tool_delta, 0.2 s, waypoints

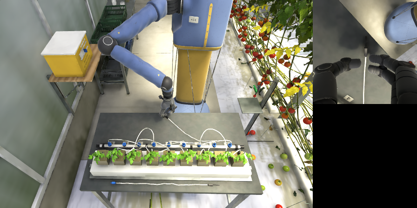R 40 1214 915, 0 100 -1, 76 1 65, 17, tips 0 -21 158, 15 19 160, -15 19 160. Base. Camera 2056, -3 77 64, 100 4 0

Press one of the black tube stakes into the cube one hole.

R493506504500500500499t500501500i500500500m500500500 B500500500
